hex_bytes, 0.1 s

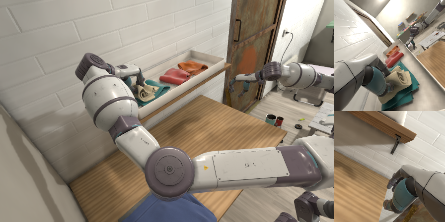R 376 691 1026, -26 96 12, -66 -26 71, 38, tips 21 29 153, 30 87 155, 5 87 154. L -185 425 738, 7 94 33, -63 30 -72, 6, tips 22 -46 153, 30 -75 155, 6 -72 154. Base. Camera 844, -7 61 79, 99 11 0

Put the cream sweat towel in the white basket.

800800800800800800AEC8008008008008008008008008007FF80C7EB7CF802808DEF7FE8187FD800800800800800800800800800
